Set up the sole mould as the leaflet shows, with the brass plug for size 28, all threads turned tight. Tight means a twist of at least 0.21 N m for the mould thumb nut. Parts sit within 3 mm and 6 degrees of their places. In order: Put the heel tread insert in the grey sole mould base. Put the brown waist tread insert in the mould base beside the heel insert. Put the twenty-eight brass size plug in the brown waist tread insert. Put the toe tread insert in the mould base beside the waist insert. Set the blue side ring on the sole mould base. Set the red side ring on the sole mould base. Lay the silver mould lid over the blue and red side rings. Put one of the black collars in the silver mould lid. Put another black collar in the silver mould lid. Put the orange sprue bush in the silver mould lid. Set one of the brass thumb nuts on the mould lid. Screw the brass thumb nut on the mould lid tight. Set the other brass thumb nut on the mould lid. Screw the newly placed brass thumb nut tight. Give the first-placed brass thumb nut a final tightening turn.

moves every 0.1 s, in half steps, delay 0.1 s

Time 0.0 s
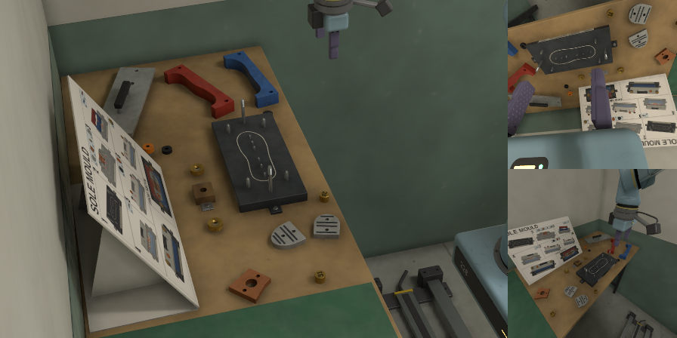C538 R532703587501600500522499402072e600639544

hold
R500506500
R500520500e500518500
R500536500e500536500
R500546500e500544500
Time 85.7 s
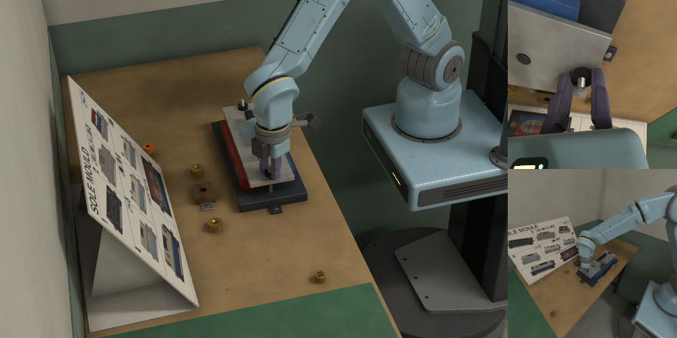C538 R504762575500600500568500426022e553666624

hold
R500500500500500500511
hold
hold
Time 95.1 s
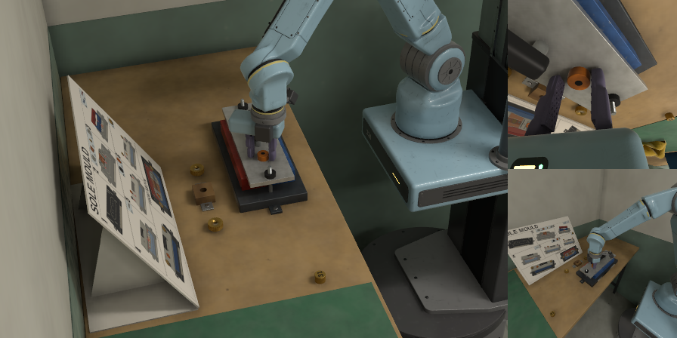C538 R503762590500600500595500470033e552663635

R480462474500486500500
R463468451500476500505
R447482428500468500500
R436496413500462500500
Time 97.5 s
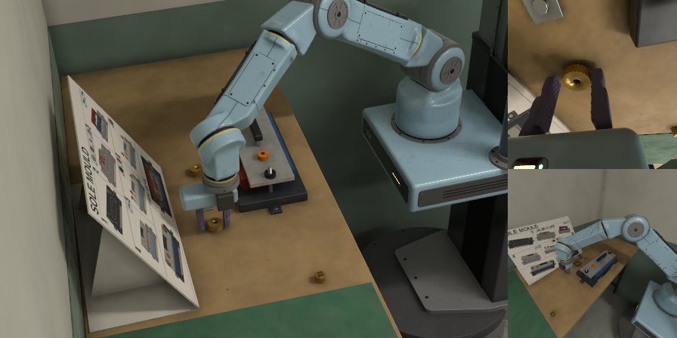C538 R479777557500600500598500522038e528692614

hold
hold
R498500499501500498462
hold
R500500500500500500500
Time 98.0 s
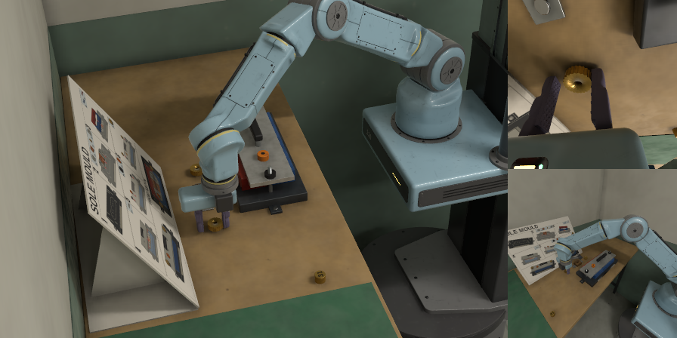C538 R478777557500600500598500522038e528693613

hold
hold
hold
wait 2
R500484500
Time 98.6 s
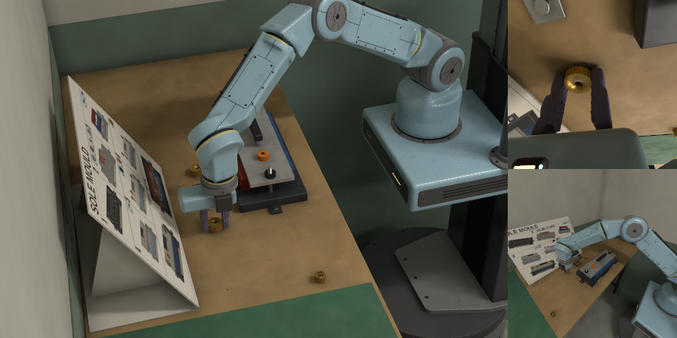C538 R478777557500600500598500522028e528693613

R499464502
R503440505500496500500
R510422509500488500500
R525412521500470500500
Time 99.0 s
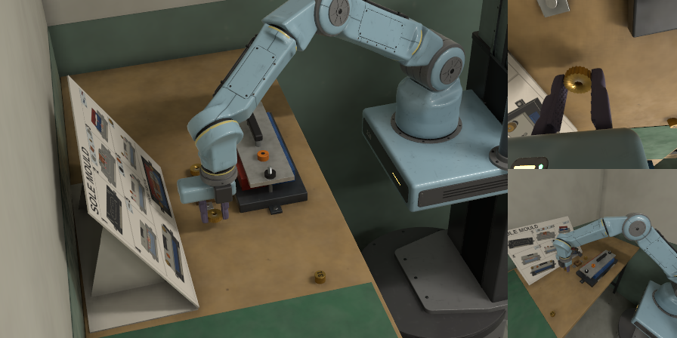C538 R478770558500600500597500523028e529689615

R542414538500452500500
R557438552500432500500
R567466559502420501500
R565488559502422501500
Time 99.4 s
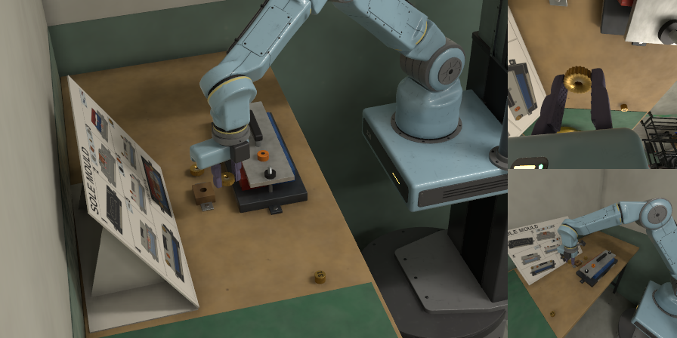C538 R487753565500600499583501555028e537676625

R560498553502428499500
R548504544501440498500
R539508533500454500500
R527514524500468500500
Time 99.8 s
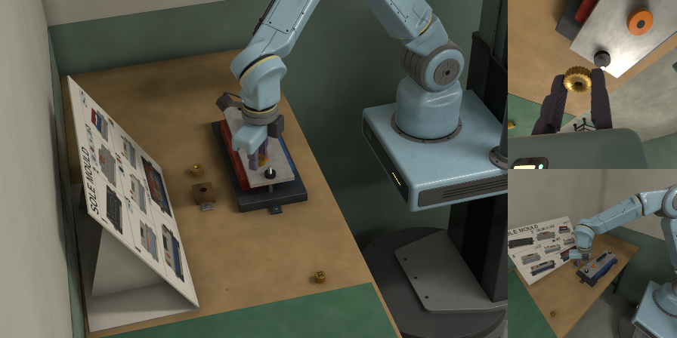C538 R500751577500600500543500590028e544667637

R515518512501482498500
R505512505501492498500
hold
R500500500
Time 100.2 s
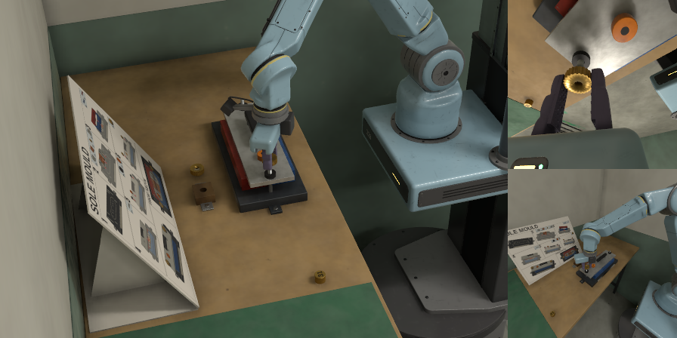C538 R504754580501600500527500596028e545665640

hold
R500500500
hold
R500502500
R500504500
R498506499
hold
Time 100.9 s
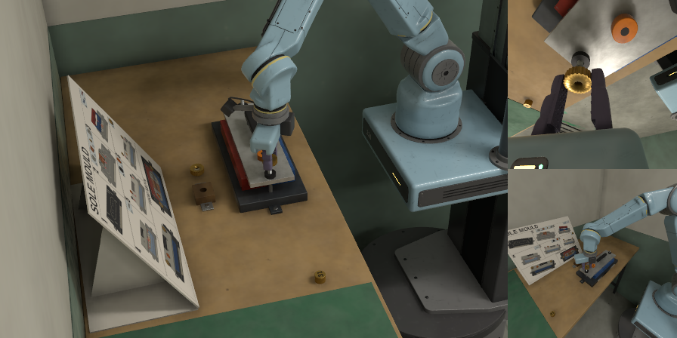C538 R504755580500600500527500596028e545665640

R500504500
R502504501
R500506500
R500506500
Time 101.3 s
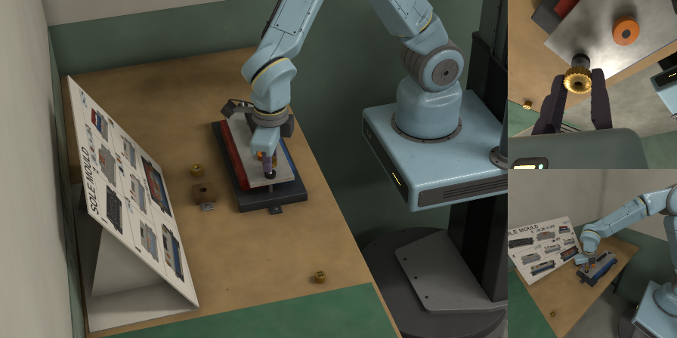C538 R504756580500600500527500596028e545666639

R500508500
R500508500
R500508500
R500508500
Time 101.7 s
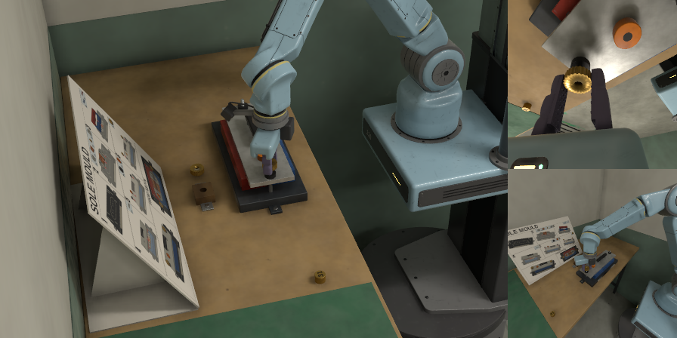C538 R504758580500600500527500596028e544666639

R500506500
hold
hold
R502502499500534500500
R507500496500572500500
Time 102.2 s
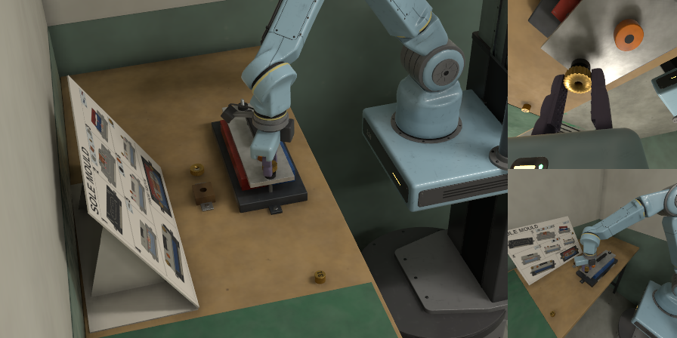C538 R504758580500600500527500596028e544666639

R508500494500594500500
R508498492500602500500
R507498489498606499500
R505498489498608499500
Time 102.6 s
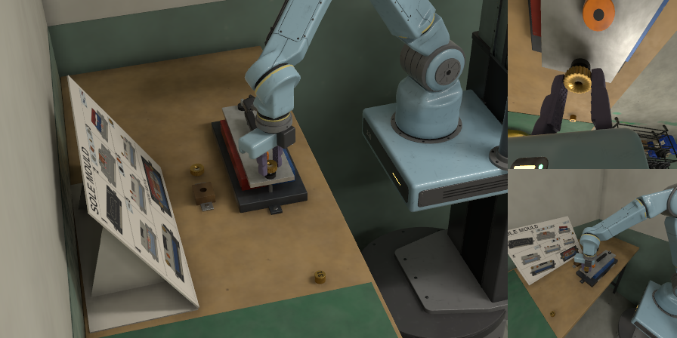C538 R505758579500600500580500560028e548665635

R503498488500608500500
R501498490500608500500
R499498489500610500500
R496498491500612500500
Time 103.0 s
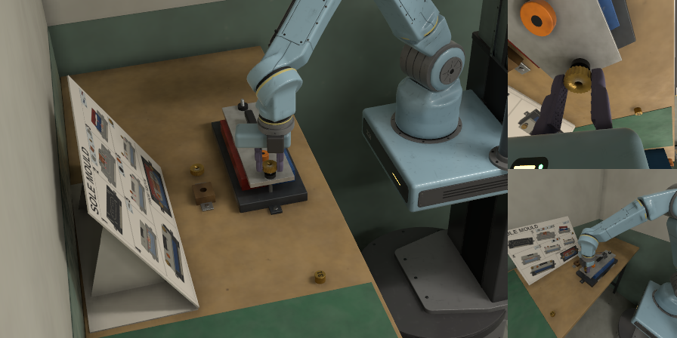C538 R506759576500600500599500484028e552665629

R494498492498612499500
R491498494498614499500
R491498496499614498500
R490498497499616498500
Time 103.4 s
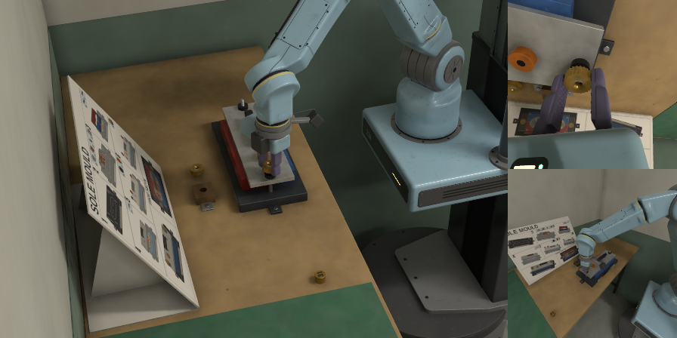C538 R504759574499600500553500415028e555666624

R490498499499616498500
R489498503499618498500
R490498506499620498500
R492498508499618498500
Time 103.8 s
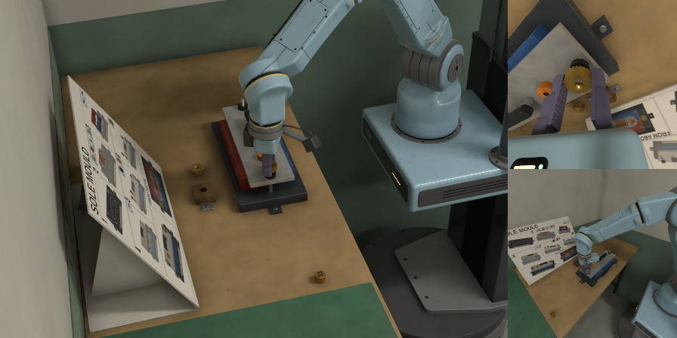C538 R501759574500600500468500405028e558667618

R494498509498618499500e522506471
R497498512498618499500
R499498512499618498500
R501498513499618498500
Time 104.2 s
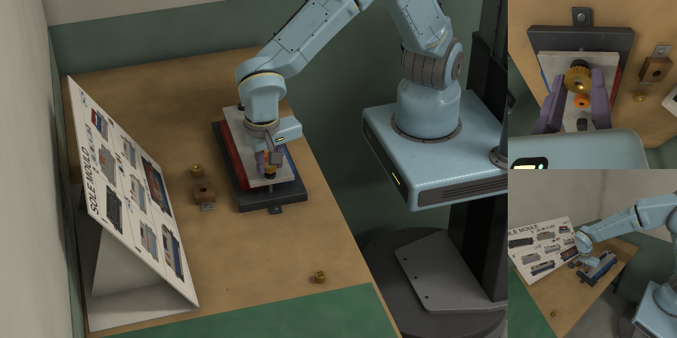C538 R499759576500600500406500466028e562668612

R503498511498614499500
R506498508498602499500
R507498506499578498500
R504498501498540499500
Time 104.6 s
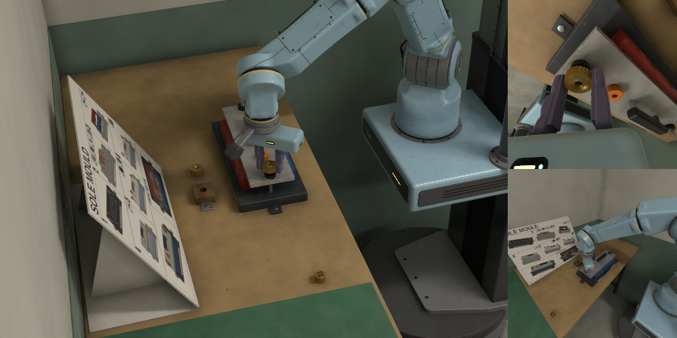C538 R499759579499600500412500548028e567670607

R502496499500512500500
hold
hold
R495498497498464499510
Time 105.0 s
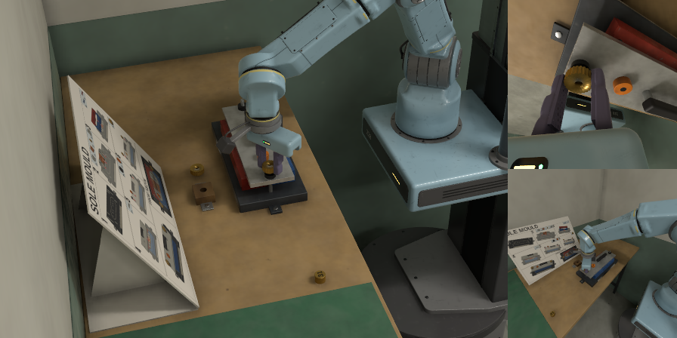C538 R500759579500600500423499563028e568670605

R489498493500428500500
R489498489502402501500
R494500484502388501500
R500500484500384500500
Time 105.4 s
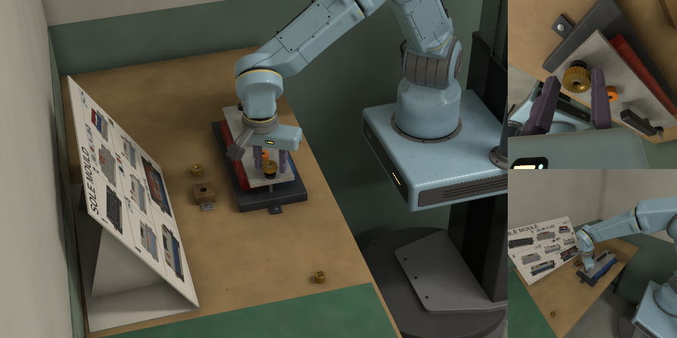C538 R498758578500600500402500521038e564670608

R505500483500384500500
R508500484502384501500
R512502487502382501500
R515500490502382501500
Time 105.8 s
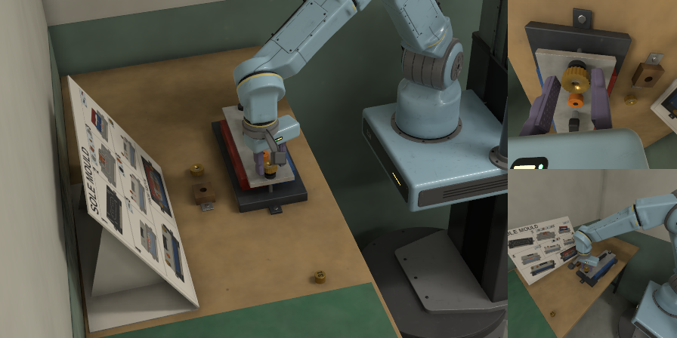C538 R499758574500600500422500438038e559668614

R516500494502384501500
R518500496500382500500
R518500501500382500500
R517500505502386501500
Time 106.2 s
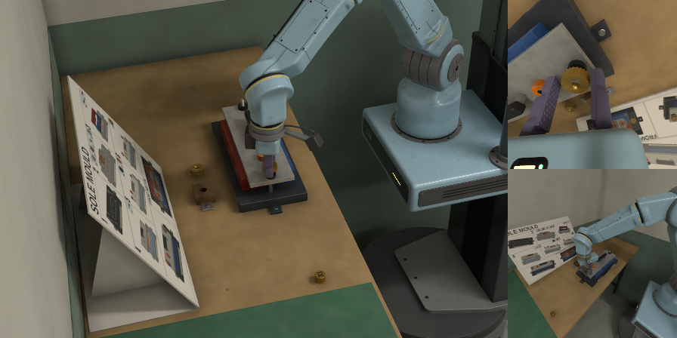C538 R502759572500600500500500400038e556667619

R517500507501386502500
R511500511500388500500
R510500515500390500500
R509502515502390501500
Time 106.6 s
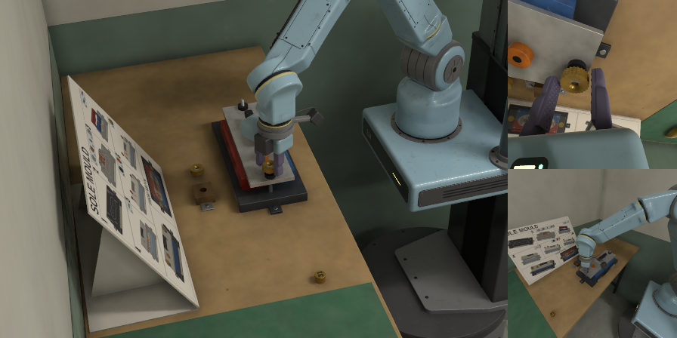C538 R506758574500600500577500436038e554665626

R504500516502390501500
R500500516500392500500
R497500518500394500500
R494500515499394502500
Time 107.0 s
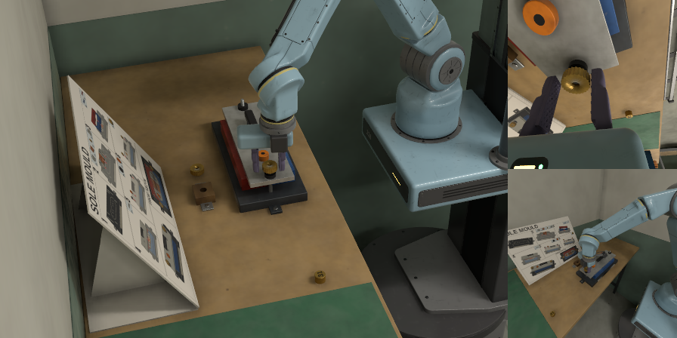C538 R507759577500600500599500513038e551664632

R490502514502394501500
R489500511502396501500
R488500505500406500500
R490500499500436500487
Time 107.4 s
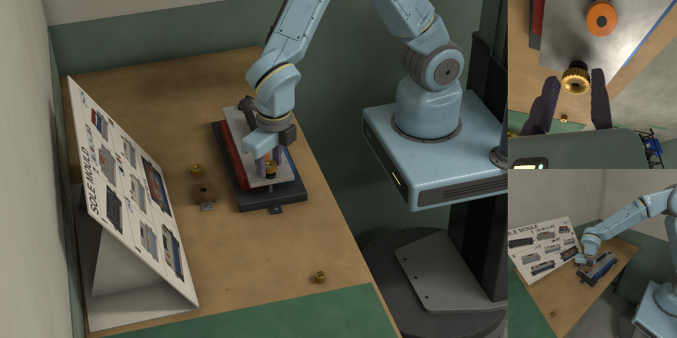C538 R505758580500600500559500581038e546665637

R497500495500500500500
R506500493500562500500
R510500492498592499500
R509500490498604499500
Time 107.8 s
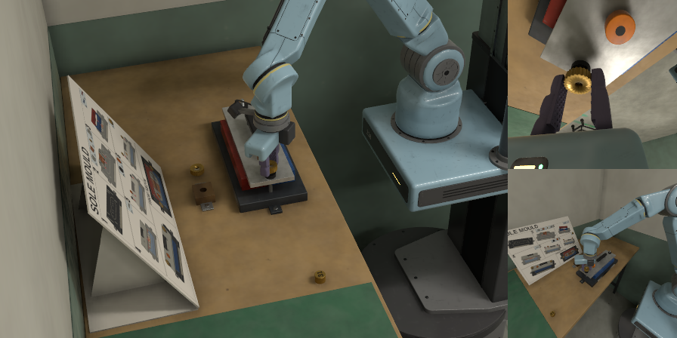C538 R504759580500600500554500584029e545666637

R507500487498608499495
R504498486498608499500
R502498486498606499500
R500498485500608500500
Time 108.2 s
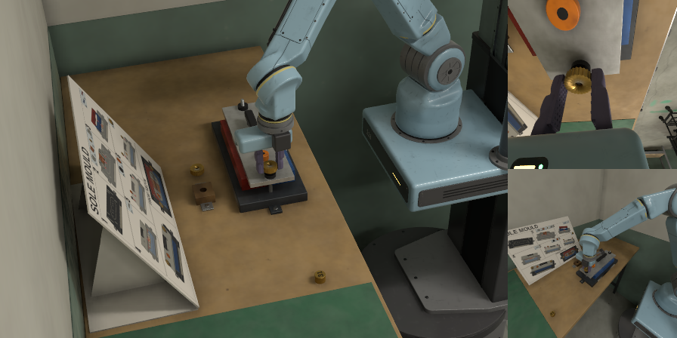C538 R506759578500600500598500520028e550665632

R495498486500610500500
R493498488498612499500
R490498489498612499500
R488498491500612500500
